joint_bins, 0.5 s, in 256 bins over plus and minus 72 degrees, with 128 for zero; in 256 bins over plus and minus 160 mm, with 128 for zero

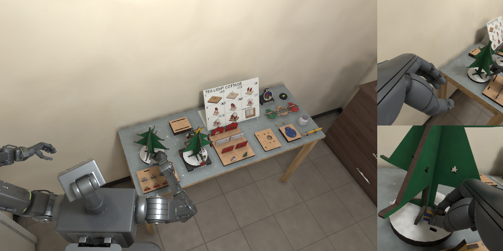R joints 15 27 -35 81 17 -26 55, 571 -152 868, 26 48 -84, 96 -20 18, 0, tips 13 34 105, 15 47 106, 5 38 52, -9 36 47, -18 35 43. L joints 5 139 -39 127 35 34 113, 372 313 1219, -6 -64 -76, -100 9 0, 27, tips 13 -20 105, 18 -59 106, 4 -59 105, -10 -59 102, -23 -61 92. Torso joints 868. Base. Camera -323 -280 2436, 59 -4 -80, 0 -100 5

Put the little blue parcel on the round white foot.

127 127 129 127 126 129 129 0 128 128 128 128 128 128 128 128 128 128 128 128 128 128 128 128 128 128 128 128 128 128 85 128 128 128 128 128 128 128 128 128 128 128 128 128 128 128 128 128 128 128
